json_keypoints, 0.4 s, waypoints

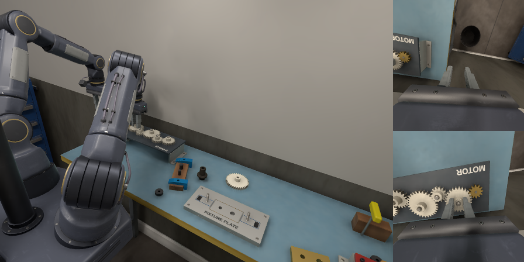R 527 121 85, 0 0 -100, 8 100 0, 21. L 501 331 127, 0 0 -100, -9 100 0, 30. Base. Camera -176 -568 561, 79 41 -46, 49 -87 7
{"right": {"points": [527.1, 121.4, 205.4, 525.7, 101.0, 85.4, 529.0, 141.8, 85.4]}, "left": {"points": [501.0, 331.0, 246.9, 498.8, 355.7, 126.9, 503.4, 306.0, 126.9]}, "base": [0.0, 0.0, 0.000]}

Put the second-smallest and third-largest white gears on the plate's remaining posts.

{"right": {"points": [527.0, 121.5, 205.2, 524.9, 93.6, 85.1, 529.5, 149.8, 85.2]}, "base": [0.0, 0.1, 0.000]}
